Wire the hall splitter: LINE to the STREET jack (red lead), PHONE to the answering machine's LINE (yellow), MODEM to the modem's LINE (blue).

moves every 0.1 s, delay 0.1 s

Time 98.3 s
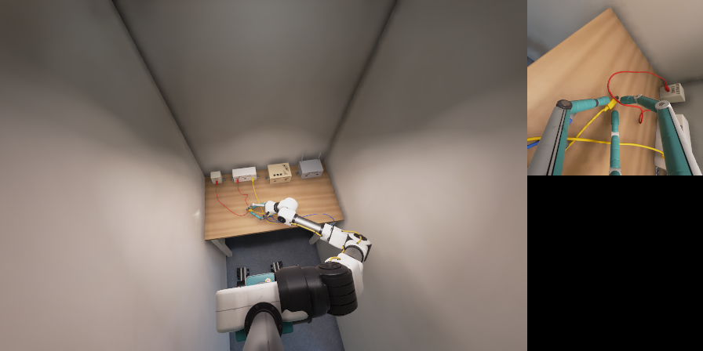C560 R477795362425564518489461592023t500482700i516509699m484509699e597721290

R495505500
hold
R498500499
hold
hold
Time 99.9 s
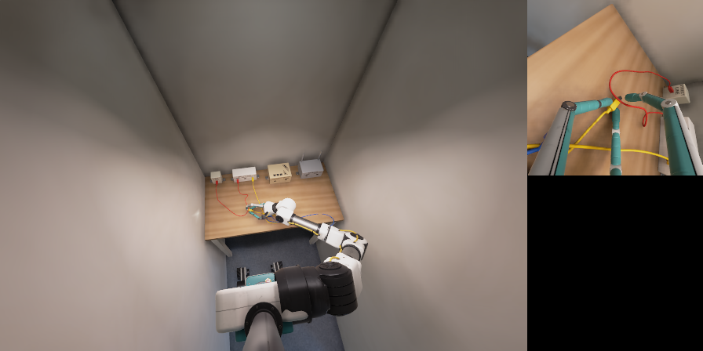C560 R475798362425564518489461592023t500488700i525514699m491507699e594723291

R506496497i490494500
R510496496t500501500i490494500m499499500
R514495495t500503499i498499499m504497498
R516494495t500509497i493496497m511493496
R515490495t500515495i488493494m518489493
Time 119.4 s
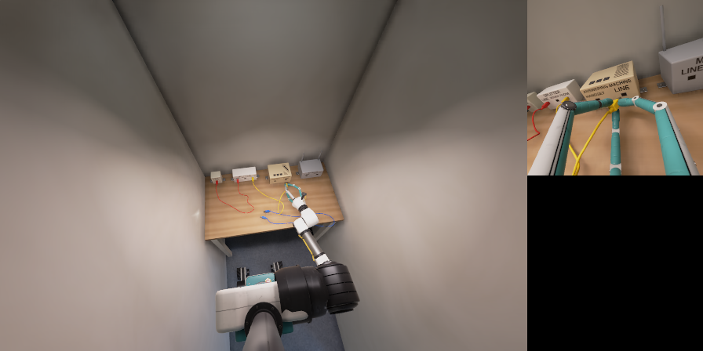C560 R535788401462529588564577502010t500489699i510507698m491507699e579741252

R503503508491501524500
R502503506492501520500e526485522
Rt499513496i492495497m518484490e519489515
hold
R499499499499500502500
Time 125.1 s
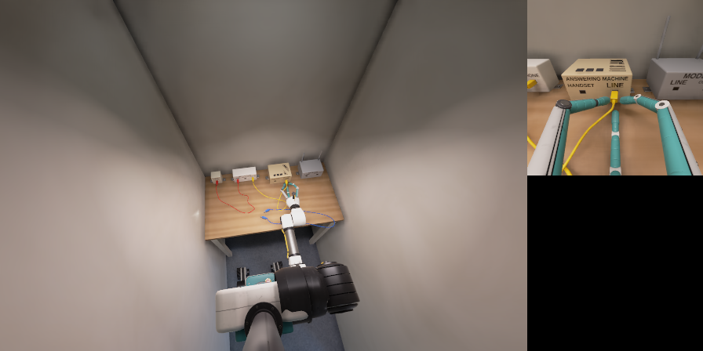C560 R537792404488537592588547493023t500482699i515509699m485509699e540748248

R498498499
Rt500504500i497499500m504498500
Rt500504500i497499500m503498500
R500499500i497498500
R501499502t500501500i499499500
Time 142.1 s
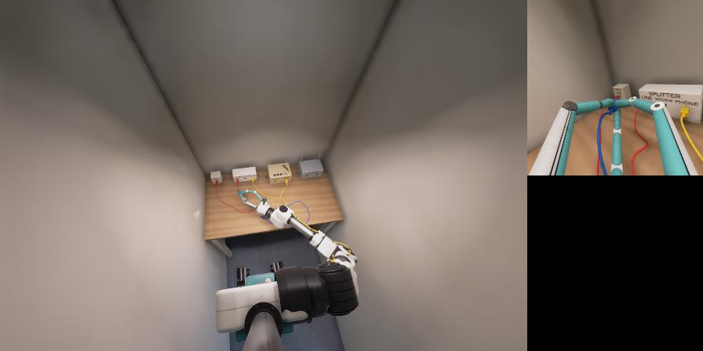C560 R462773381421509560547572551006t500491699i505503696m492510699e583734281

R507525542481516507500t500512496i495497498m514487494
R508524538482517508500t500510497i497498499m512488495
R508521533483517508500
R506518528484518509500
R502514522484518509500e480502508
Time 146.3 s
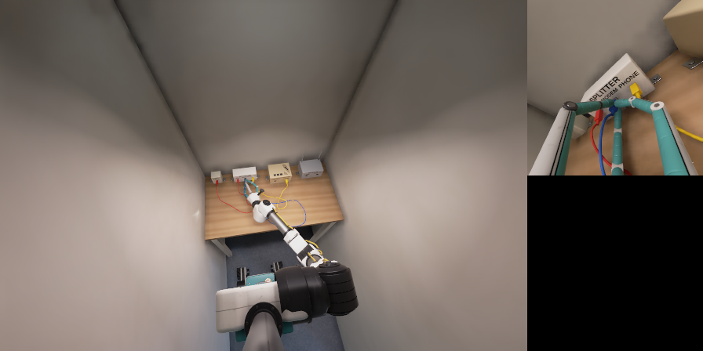C559 R467791412464525590532594487006t500491699i506502696m493511700e551742283

R496497493502500483500t500491501i510508503m491498500
R496498491502500479500i508507502m492497500
R498499492502500477500t500499500i506505501
R498499492502499476500i505503501
R498499493502499475500i502501500
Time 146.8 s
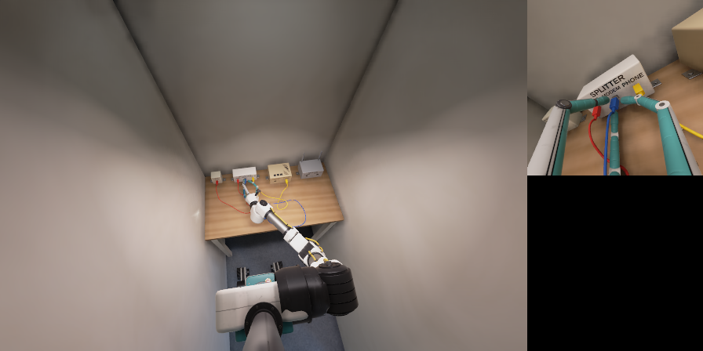C560 R467791410470530591550586488026t500481700i517511700m482508699e553741285

R497499493502499475500i498498499
R497499494502500475500i497497499m501500500
R497499493502500475500
R497499493502500475500i498499500m502501500e492496511
R497499494502499476500
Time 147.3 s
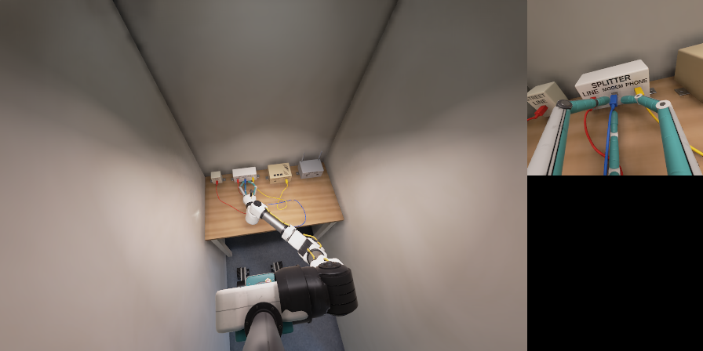C560 R467792407480536591576564491025t500482700i517509699m483508699e551739289

R498499495502499483500
Rm500501501
Rm500501501
hold
hold
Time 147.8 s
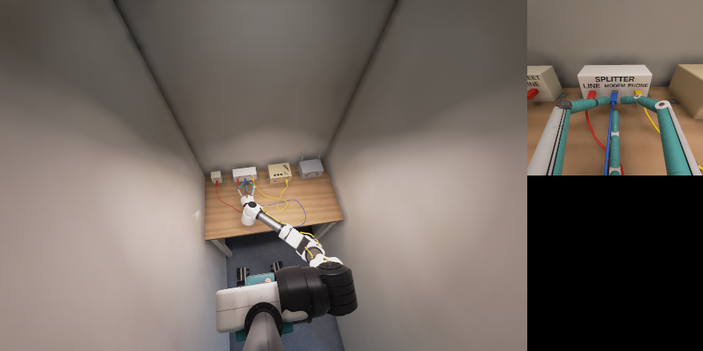C560 R467792406487537592588547493024t500482700i516509699m484509700e550739292

R498499499t500503500i498499500m503498500
R497500499t500505500i496498500m505497500
Rt500505500i496498500m505497499
R499499499t500505500i496497500m504497499
R501498499t500501499i499499499
R502498500t500505498i494496498m507496498
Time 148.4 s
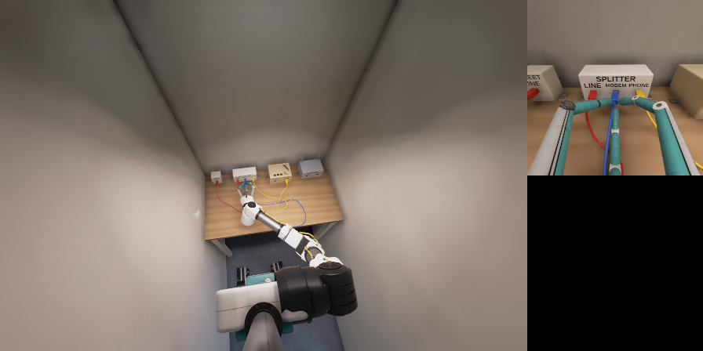C560 R466792406487537592588547493012t500488700i511507699m490506699e549739292

R502498502t500510496i488493495m513493495
R501498505t500513496i484491494m517490493
R500498509t500507498i493496498m511493496
R500498512t500505499i497498499m508494497
R501498514t500506498i496497498m509493496
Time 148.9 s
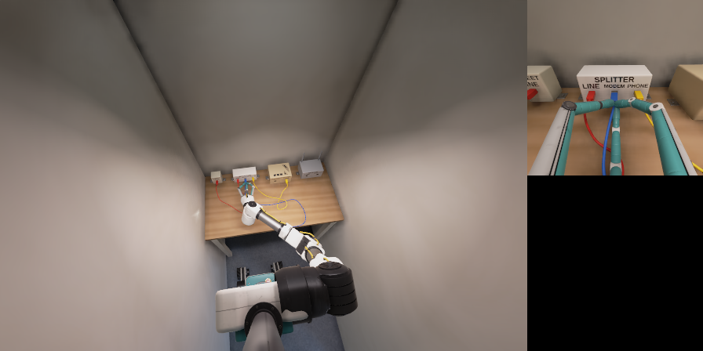C560 R467792407487537592588547493001t500492698i504503697m494505698e549738292

R502498517i495496498m510492496
R503499517t500507498i494496498m511491495
Rt500510497i490494496m514489493
Ri490493496m514488493
R501499511
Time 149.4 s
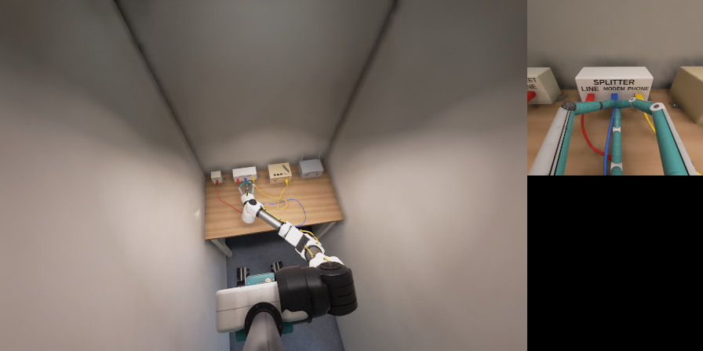C559 R467792410487537592588547494001t500493697i504503696m495507698e549738295

R500500506t500504500i497497500m505492498
R500500500t500502500i498498500m502493498
R499500496
R498501493
R497500493t500503500
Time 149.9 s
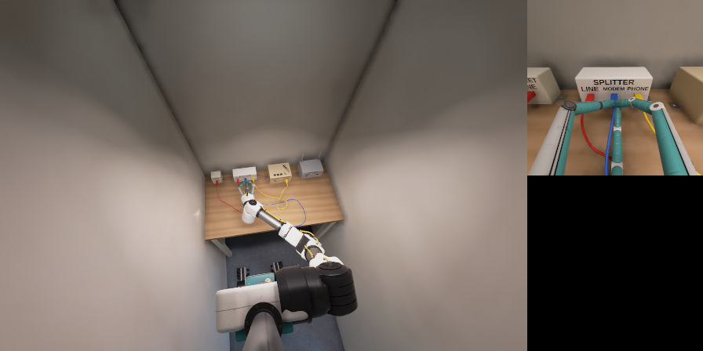C559 R467792410487537592588547494001t500493697i505502697m497507698e549738294

R497500493
hold
Ri497499499m504493498
Rt500505498i496499499
Rt500506498i495498499m505493498
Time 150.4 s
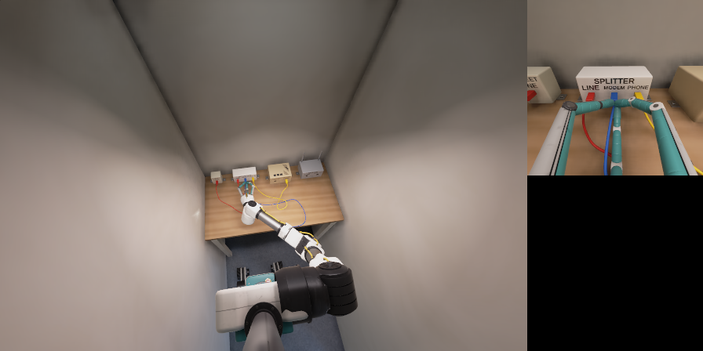C560 R467792408488537592588547493001t500492698i505502697m497506698e549738292

hold
R499500495t500503499i499500500m501495499
R499500493t500496500i506504501m493500500
R500500489t500491501i511507502m488503501
R502499484t500491501i510507502m487504502
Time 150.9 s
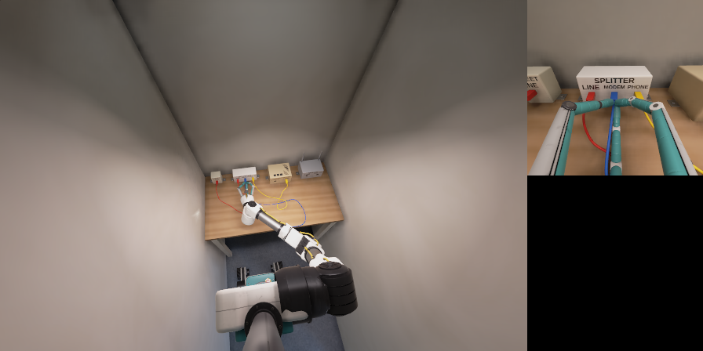C560 R467792407488537592588547493002t500490699i506502697m496505698e549739292

R508497479m490505502e516503490
R513493474t500499500m493503501e523503487
R514481472e528502487
R513468474500499500500m497501500e531500489
R511466479500493503500m499501500e541495495
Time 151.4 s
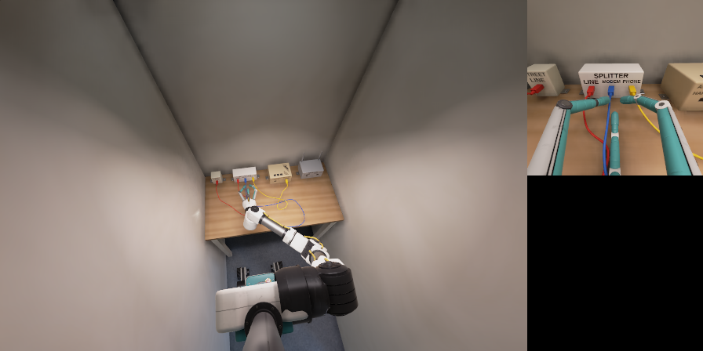C560 R470791399487537592588547493025t500482700i516509699m482510700e555740287

R511472484501486507500m501500500e553488500
R514479484502481509500m503499499
R516483479504478511500m503498499
R521485471506477511500m503499500
R526487464508477510500
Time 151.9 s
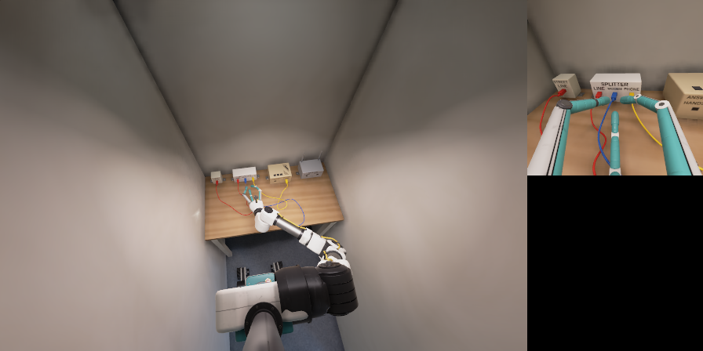C560 R474780392469534589584554508024t500482700i516509699m483510699e575736286

R532490457511477508500
R536492453513478505500
R536495452514480502500
R534497455515482500500
R534500458515484496500e480520392
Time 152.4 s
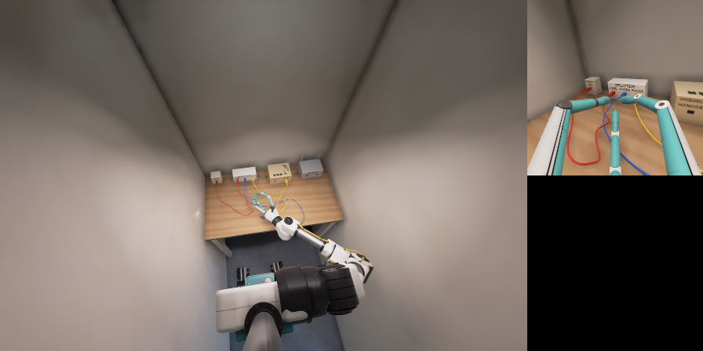C560 R485775374439517578570558542023t500482700i516509699m485509700e597729270

R538506459516485492500e459524388
R542509460517486489500
R541510463517486487500
R536507467517486487500
R531506474517486486500
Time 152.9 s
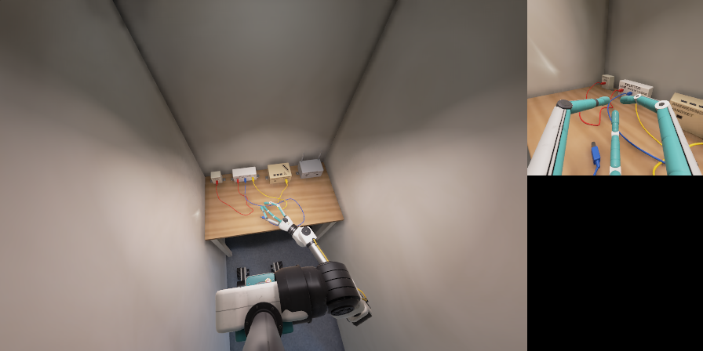C559 R497776361427509567564541565023t500482700i516509699m485509700e588735235

R526506479516486485500
R522506483515486484500
R519506486514486483500
R516506488514486482500
R513506491513486482500
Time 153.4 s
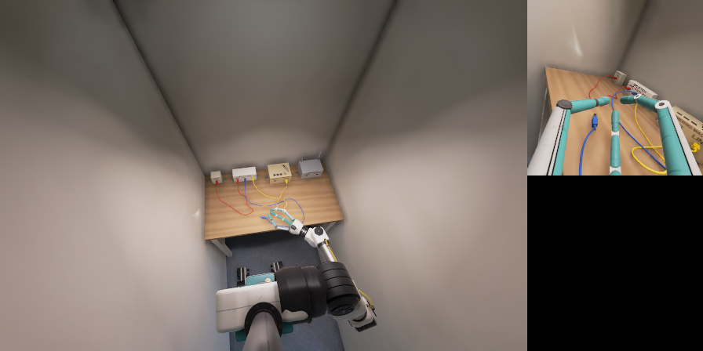C560 R508780350416514553555510583023t500482700i516509699m485509700e590733230

R511505493513486481500
R508505494512486481500
R506505495511486480500
R504506496511486480500
R503505498510486480500
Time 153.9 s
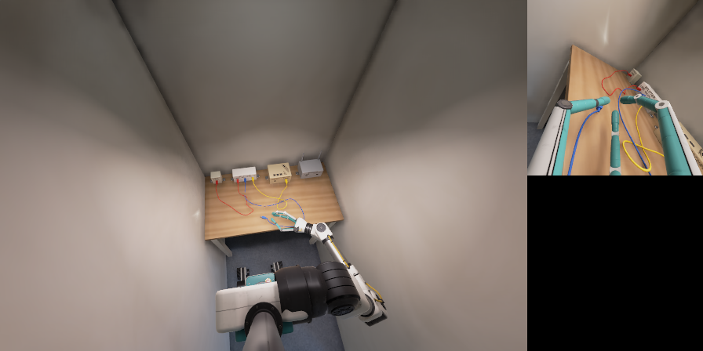C560 R512783347413528540537483591023t500482700i516509699m485509700e599728235

R501505499510486480500
R499504500509486480500
R497504501509486480500
R496504502509486480500
R496503502507487482500
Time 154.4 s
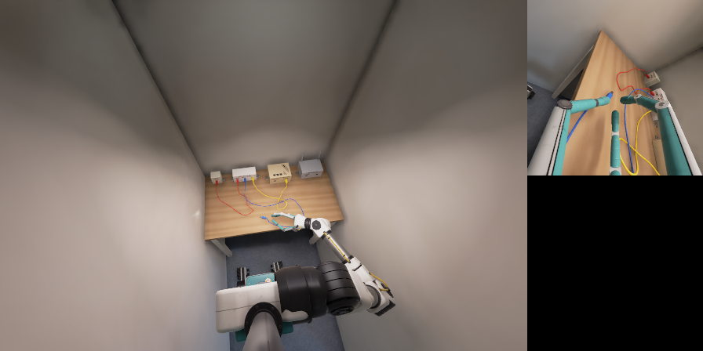C560 R512787346416546529512464593023t500482700i516509699m485509700e606723244

hold
R498500500
R499500499501499498500
R499499498501500499500
R499499499
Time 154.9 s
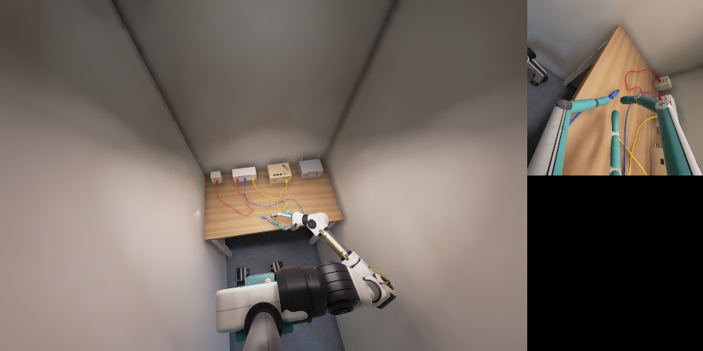C560 R512788346420556524498459591023t500482700i516509699m485509700e608722249

hold
hold
R484503503
R469507507
R458513510
R458518511
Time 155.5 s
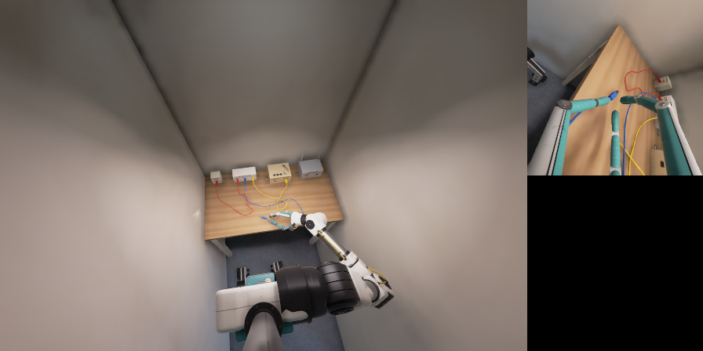C560 R508789347420556524498458591023t500482700i516509699m485509700e605724250

R469519508
R482519504500501500500
R493515501
R497510499
R499505499
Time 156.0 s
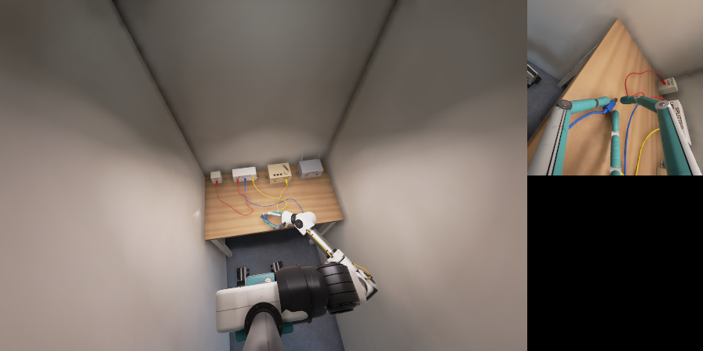C560 R498796350420556524498458591023t500482700i516509699m485509700e597732254

hold
hold
hold
Rt500504501i505503500m504497501
Rt500505500m507495498
Rt500506500i505503500m508495498
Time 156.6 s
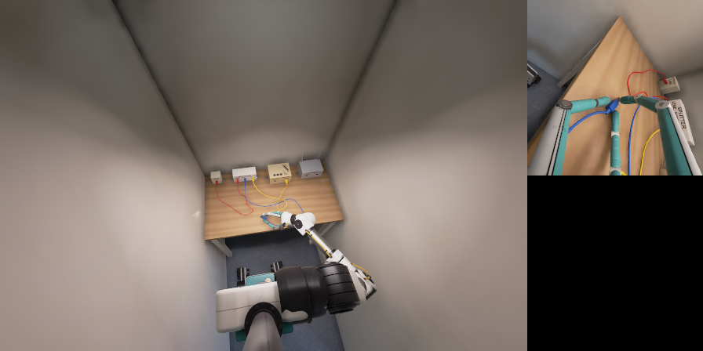C560 R498798350421556524499458591023t500483700i517509699m485509700e596732254

Rt500507499i506503500m508495497
Rt500508498m508495497
Ri503502500m507494497
Rt500505498m506492497
hold
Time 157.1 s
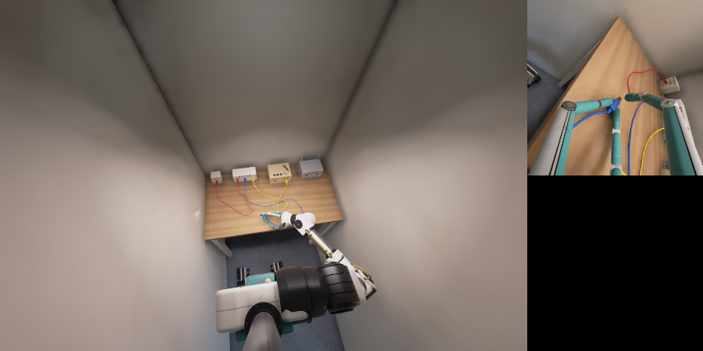C560 R498798350421556524499458591022t500488700i525514699m491508699e596732254

Rm505492497
hold
hold
R499498499t500501500i495497500m497499501
R499496499i490494500
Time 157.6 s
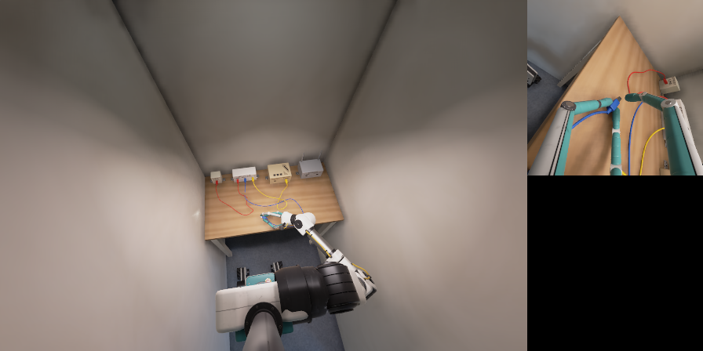C560 R498798350421556524499458591022t500487700i525514700m492507699e596732254

R499494499i490494500
R499492499i489494500
R499488498t500504498i498499499m504497498
R499484498t500510497i494497497m511493496
R499480499t500514495i490494494m517490493
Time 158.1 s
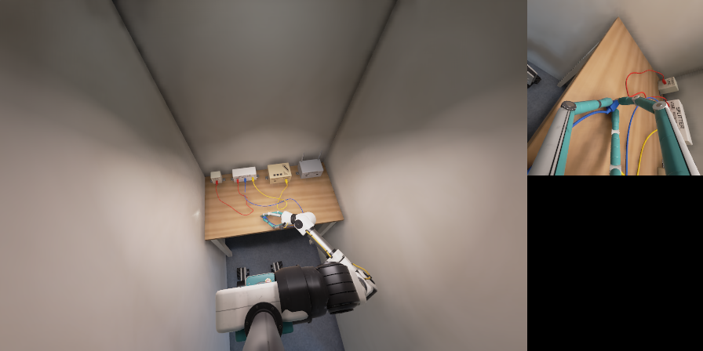C560 R497796350421556524499458591014t500488700i512507699m488508700e596732254

R499479499t500514495i488493495m517487493
R499483499t500514495i491495496m516484492
Ri493497498m514483492
Rt500512496i496499499m511484494
Rt500509497i499501500m508485495
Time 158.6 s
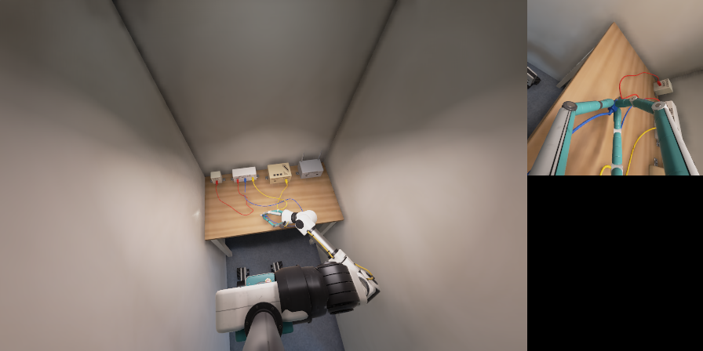C560 R497790350421556524499458591006t500491699i506503695m492510699e598730253

hold
Rt500510497m509484495
hold
hold
R500497499495505503500t500511496i498500500m510483494
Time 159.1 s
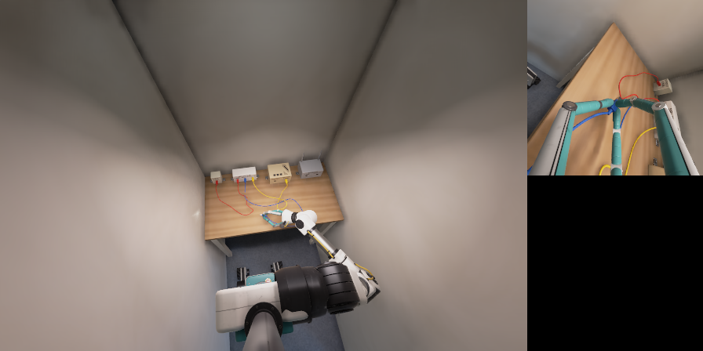C560 R498789350421556524499458591007t500490699i506504696m491509700e599730253

R501495499490510507500t500512496
R502493500486514511500i498500500
R502493501485516512500i498500499m511483493
R504494502485517513500
R505495504485517513500i498499499m511482493
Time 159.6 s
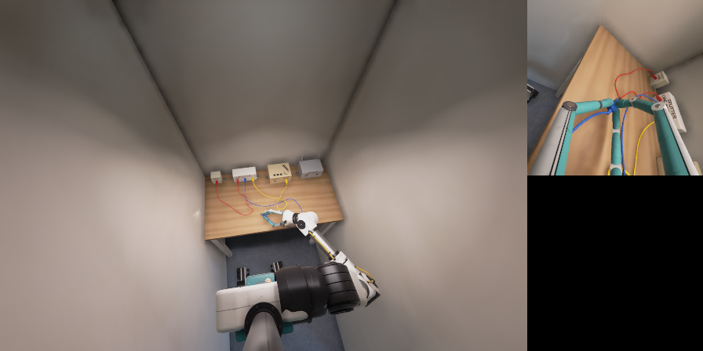C560 R498788351419551528513470595007t500490699i505504696m490508700e598731250

R508495506485518513500m512482493
R509495507485518513500t500513495
R511496509485518513500m513482492
R513496510485517513500t500514495i498499499m513481492
R515497512486517514500
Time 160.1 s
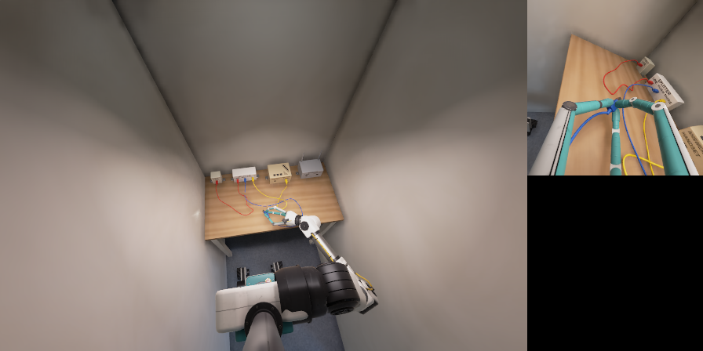C560 R501786353418544536537492593006t500490699i505504695m490507700e595732244

R518497513486518514500
R520497515486518514500
R522497517486518514500m514480492
R524498519487518514500
R526499520487518514500
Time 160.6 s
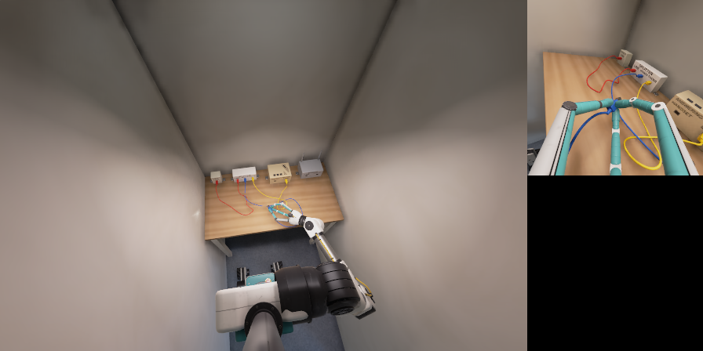C560 R509784360421537549558521579006t500490699i505504695m490507700e592734240

R529498522487518514500
R532498524487518514500
R535499526487518514500
R537499528487518514500
R541499530487518515500
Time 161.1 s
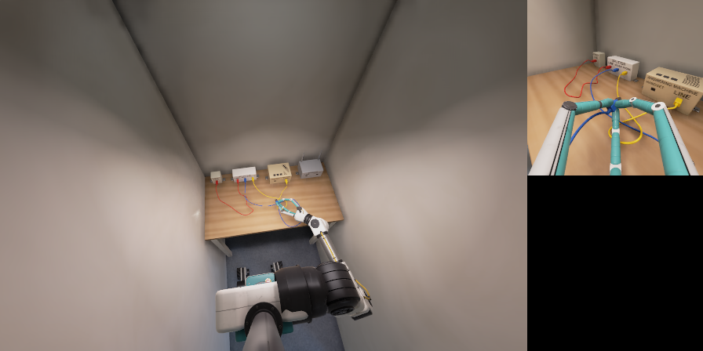C560 R521784370428532561568546557006t500490699i504504695m490507700e590735239

R543499531488518515500t499514495i499499500m515481491
R546500532488517516500
R549500534489517516500
R551500535489517516500
R553501536489517516500
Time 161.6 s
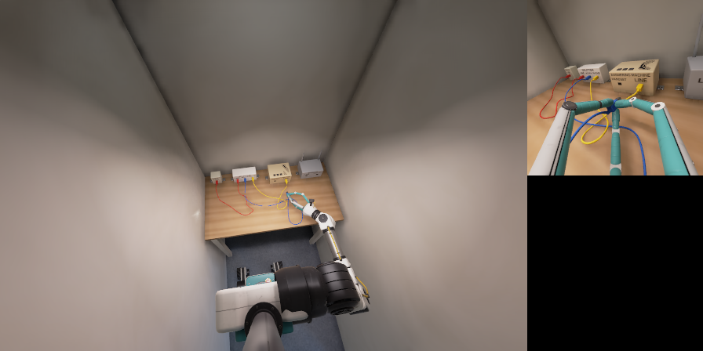C560 R539784384437529572566568531006t500490699i505504696m490507700e589736243

R554501537489517517500
R553502538489517518500
R551504538490517518500
R546505537490516518500t499514495i500499500
R535507533491514517500
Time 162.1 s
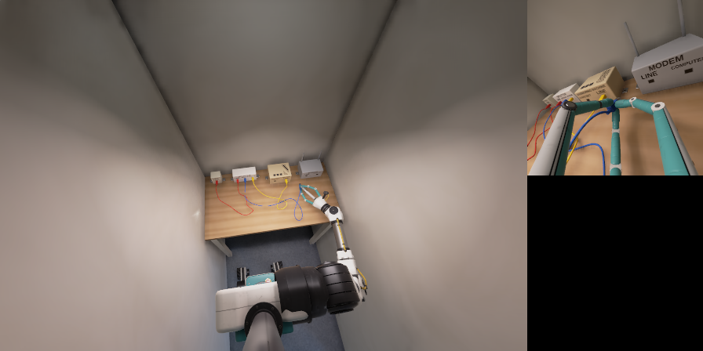C560 R559785398446527580554584508006t500490699i505504696m490507700e589736253

R524508529492512516500
R514508522494509513500
R508506515495507509500
R503503508497504505500
hold
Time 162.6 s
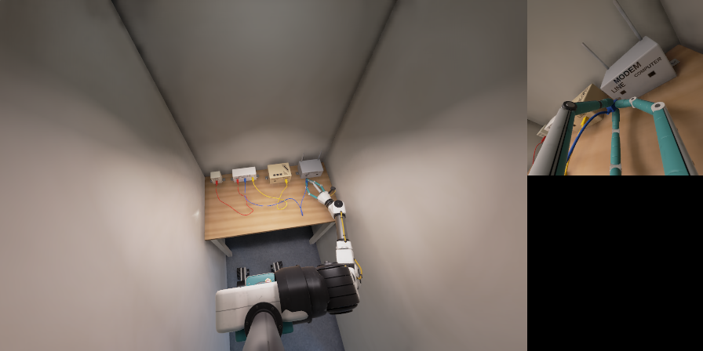C560 R572789410455525586533594490006t500490699i505503696m490507700e586737264

hold
hold
hold
hold
hold
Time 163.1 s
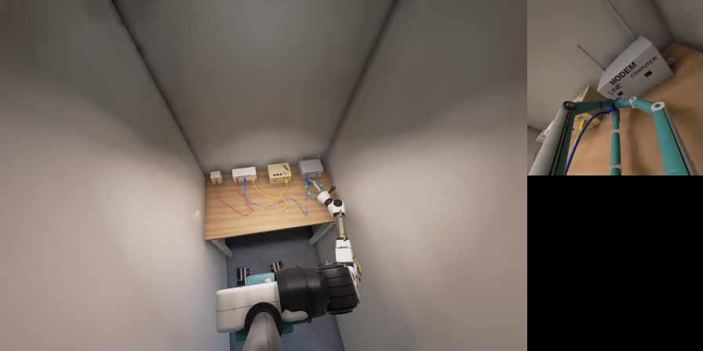C560 R572789412456525586531594488006t500490699i505503696m490507700e586737265

hold
hold
hold
hold
hold
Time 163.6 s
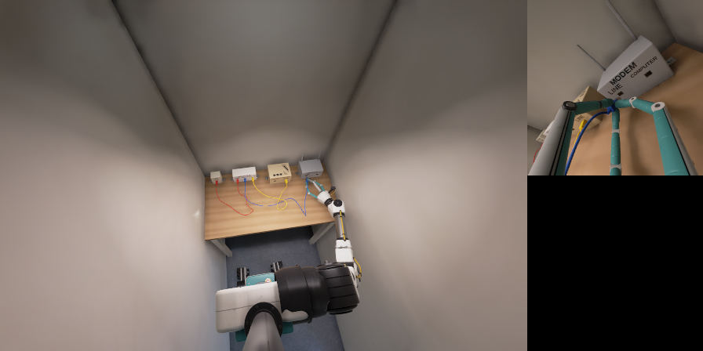C560 R572789412456526586531594488006t500490699i505503696m490507700e586737265

R501498505503498494500
R503499510506497489500
R502499512506497489500
R499501509504498493500
R497501506
R496502504
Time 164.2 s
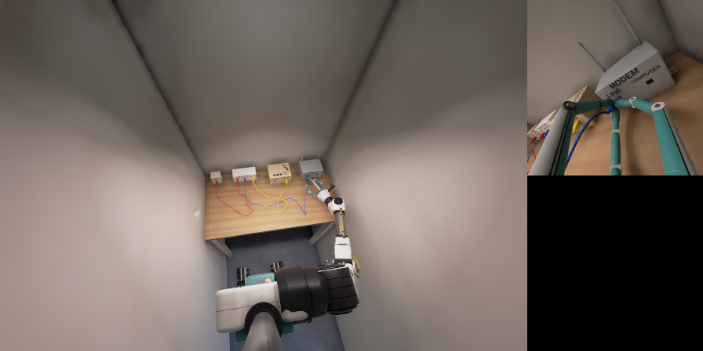C560 R573790415456525586540591494006t500490699i505503696m490507700e584737268

R496501503
R497500503
R500500502
R503501502
R504502503t499514495i500501500
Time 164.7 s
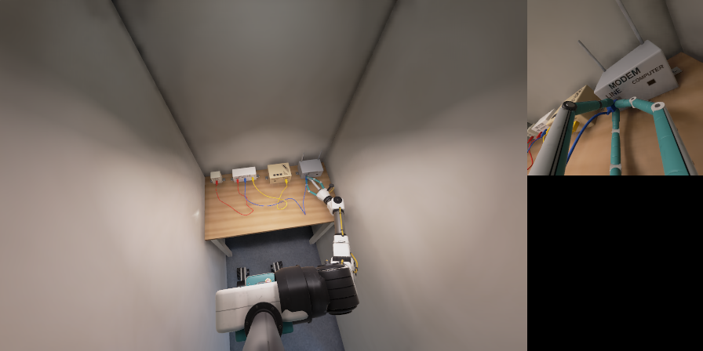C560 R572791417456525586541591495006t500490699i505503696m490507699e583737271

R504503503500500500500
R503503504
R502503505t499515495i494496497m516484491
R501502505
R500502506t499515495i499499500m514482492
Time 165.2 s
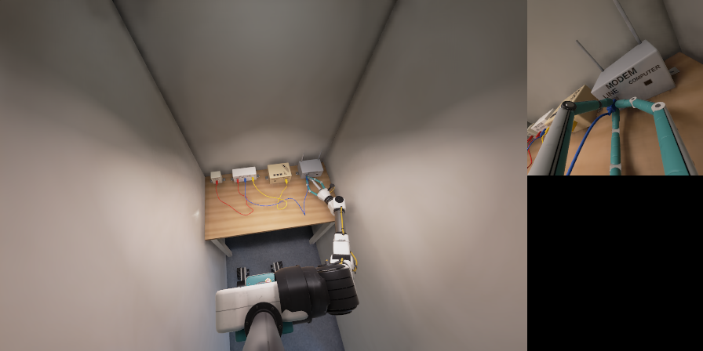C559 R574792417455525586541591495007t500489699i505504696m491507699e583736274

R500501506
R499500506
hold
R499500505
hold
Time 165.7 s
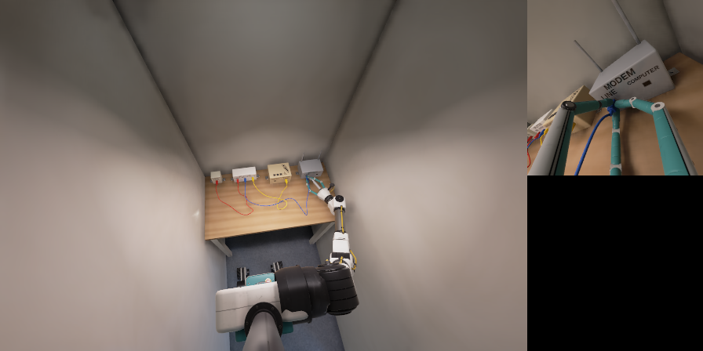C559 R574792419455525586541591495006t500489699i505503696m491507699e583736276

hold
R499499502t499511497m511488494
R499498499t500504499m504495498
R498498497500501495500t500499500i501500500m499500500
R496498494501502491500t500498500i501501500m499500500
R495498492502503485500t500498500i502501500m498500500
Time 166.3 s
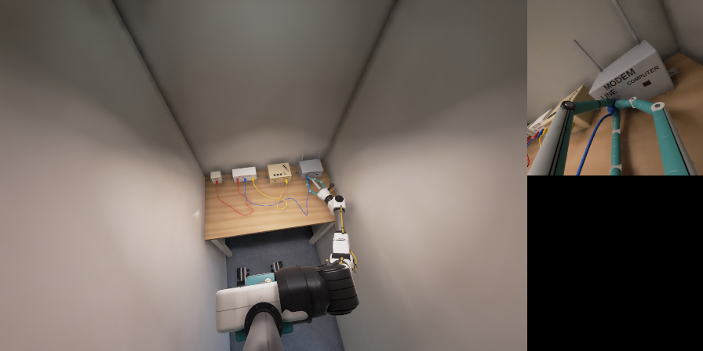C560 R574792418456526586543590495008t500488699i505503696m490509700e583736274

R495498491502503482500t500498500i503502500m498500500
R496496491502504480500t500497500i503502500m497501500
R496496492503504479500i501501500
R495496492503504478500
R494496492504504478500t500500499
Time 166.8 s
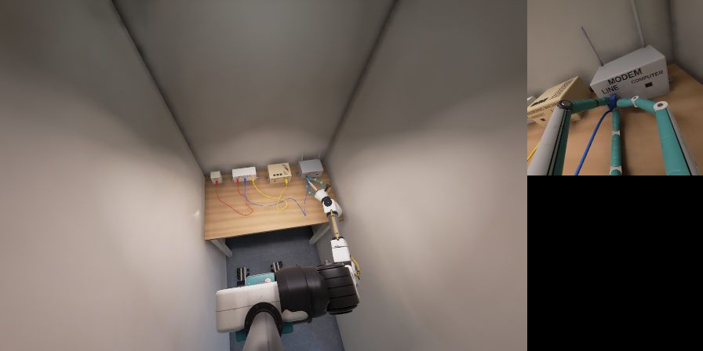C560 R573793415467533588564577495016t500483699i508506696m487510700e585737265

R493496493504504478500
R494496492504504479500
R495497493503504478500
R497498492503504479500
R497498494502503485500t500500501i503501502m499500500
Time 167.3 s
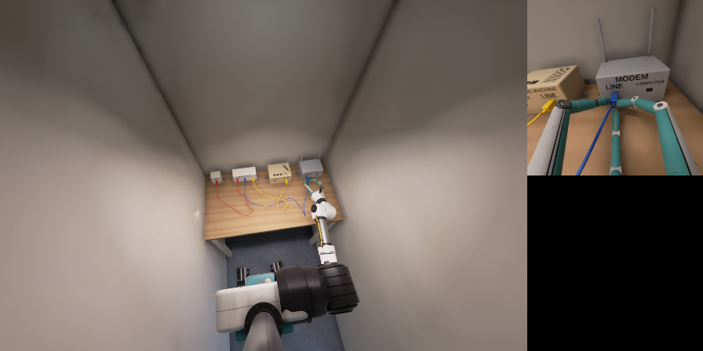C560 R572792413480537591581558495016t500483699i508506696m487510700e572743259

R499499496501502491500t500499501i505502503m498499500
Ri506503503
hold
Ri503501501
R499498499
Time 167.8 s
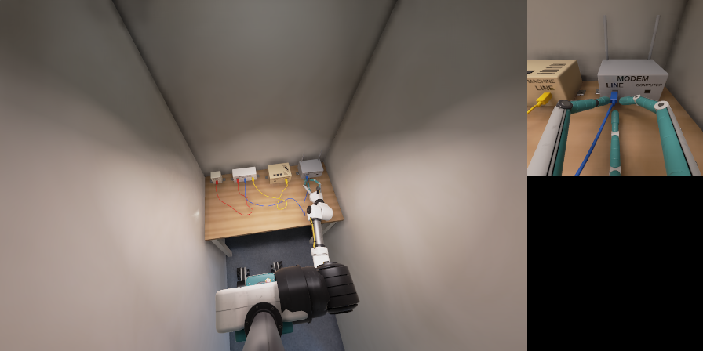C560 R573792412487538592588546493021t500482699i514508699m485509700e563745257

Rt500503500i499499501m503498500
R498499499t500505500i496498500m505497500
Rt500505500
R498499499t500505500i495497500m504497500
Rt500504499i494497498m506497498
R499498500t500502500i499499500m502499500
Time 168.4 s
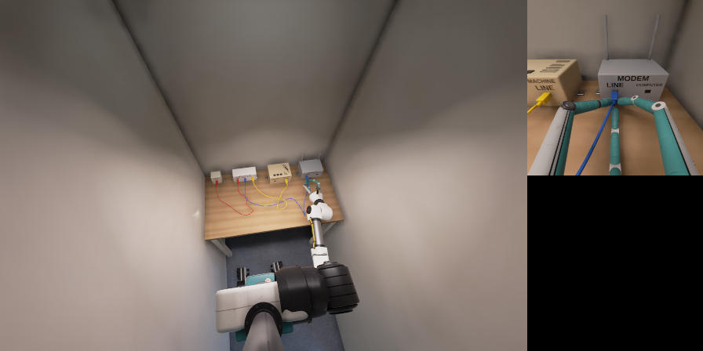C560 R573793412487538592588546493010t500489700i510506700m490506700e563745257

R500498502i499500500
R499498505i500499501
R499498507t500501500
R498497509t500501500i500499500
R497497513
